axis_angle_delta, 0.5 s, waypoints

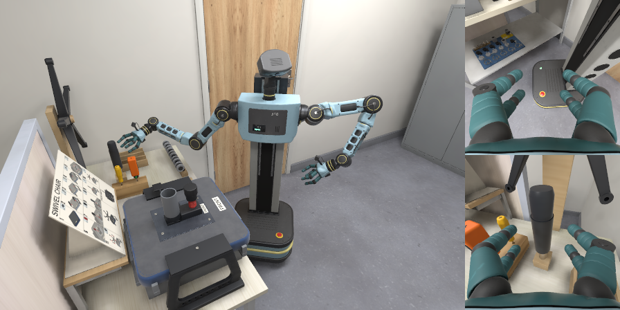R 173 -820 877, 79 -53 -31, -56 -83 -1, 76, tips 18 -46 131, 19 46 131, -19 46 131, -19 -46 131. L 146 229 748, -5 -80 -60, -100 7 0, 59, tips 19 38 131, 19 -37 131, -19 -37 131, -19 37 131. Base. Camera 1390 50 1635, -84 -16 -52, -17 98 -2

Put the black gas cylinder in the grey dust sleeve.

right position: 5.4 -3.4 -3.6; rotation: -0.86 0.38 -0.35 0.6; gripper: 7.6; thumb: 0.0 0.0 0.0; index: 0.0 0.1 0.0; middle: 0.0 0.1 0.0; ring: 0.0 0.0 0.0
left position: 0.0 0.0 0.0; gripper: 6.0; thumb: 0.0 0.0 0.0; index: 0.0 -0.1 0.0; middle: 0.0 0.0 0.0; ring: 0.0 0.0 0.0
base: 0.0 0.0 0.0
